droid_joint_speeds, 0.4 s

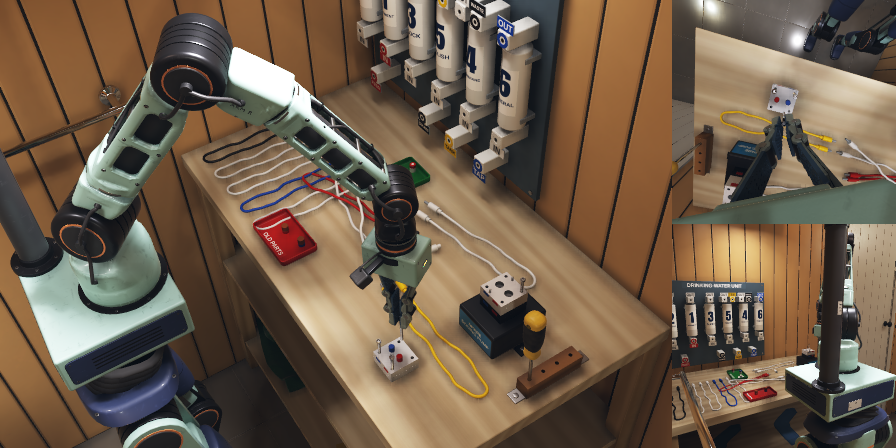R joints 42 32 11 111 -10 37 -55, 411 -252 967, 0 0 -100, -50 87 0, 7. Torso joints 444. Base. Camera -32 -977 2037, 31 64 -70, 86 -50 -9

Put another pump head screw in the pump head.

[0.00, 0.00, 0.00, 0.02, 0.00, -0.02, 0.00, 1.00, 0.000, 0.000, 0.000, 0.000]
